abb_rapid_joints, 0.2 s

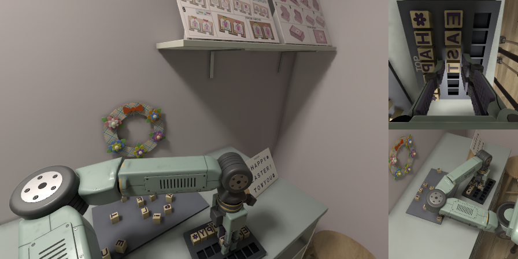R joints -15 105 79 129 72 89 -18, 447 -283 42, 0 0 -100, -99 13 0, 31. Torso joints 618. Base. Camera 235 -48 532, 78 -48 -41, -52 -85 0
MoveAbsJ [-15.1,104.6,79.3,129.1,72.0,89.1,-17.7], vmax, fine, tool0;
g_MoveTo 30.5;
Set_torso [618.4];
Set_base [0.0,0.0,0.0];

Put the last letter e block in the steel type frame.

MoveAbsJ [-15.1,104.7,79.0,129.1,71.8,89.2,-17.7], vmax, fine, tool0;
g_MoveTo 38.4;
